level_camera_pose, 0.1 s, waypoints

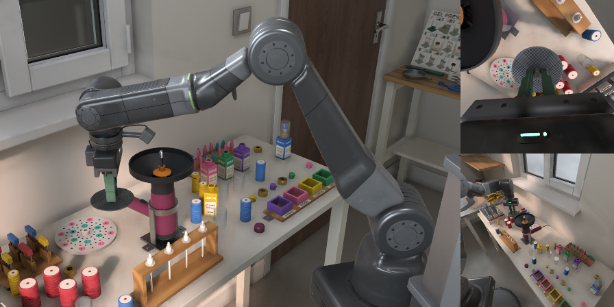R -246 622 1001, 0 100 0, 8 0 -100, 15. Base. Camera 831, 1 46 89, 100 -2 0
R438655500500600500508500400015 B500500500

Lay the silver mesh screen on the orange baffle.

R442647507500600500503500400000
